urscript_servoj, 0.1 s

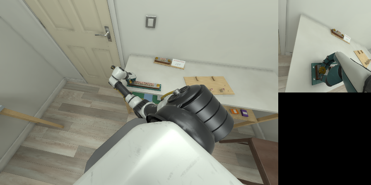R joints 22 2 71 -34 -90 85, 483 -351 39, 0 1 -100, 6 -100 -1, 20, tips 14 29 124, 24 65 125, 6 63 124, -10 42 56, -22 42 51. Torso joints 420. Base. Head -43 58. Camera 44 -49 708, 38 -36 -85, -68 -73 0
servoj([0.3784, 0.0384, 1.2456, -0.5964, -1.5666, 1.4845])
rq_move(202)
set_thumb([0.014, 0.029, 0.124])
set_index([0.024, 0.065, 0.125])
set_middle([0.006, 0.063, 0.124])
set_ring([-0.010, 0.042, 0.056])
set_little([-0.022, 0.042, 0.051])
set_torso([0.420])
set_base([0.000, 0.000, 0.0000])
set_head([-0.7464, 1.0176])

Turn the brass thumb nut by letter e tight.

servoj([0.5859, 0.0357, 0.9229, -0.5510, -1.7889, 1.9828])
rq_move(242)
set_thumb([0.018, 0.043, 0.120])
set_index([0.023, 0.058, 0.123])
set_middle([0.006, 0.058, 0.122])
set_ring([-0.010, 0.041, 0.057])
set_little([-0.021, 0.042, 0.051])
set_base([0.000, 0.000, -0.0002])
